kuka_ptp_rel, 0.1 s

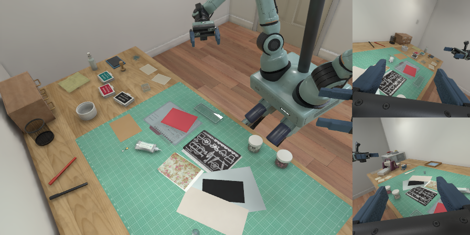R joints 18 -9 -3 119 75 79 54, 309 -156 1046, 42 90 -7, 91 -42 0, 94. L joints -18 -16 -64 104 63 90 72, 253 364 1067, 65 -75 -7, -74 -65 17, 94. Torso joints 191. Camera 774 612 1538, -24 -65 -72, -89 44 -9

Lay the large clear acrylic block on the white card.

L: GRIP(74.0)
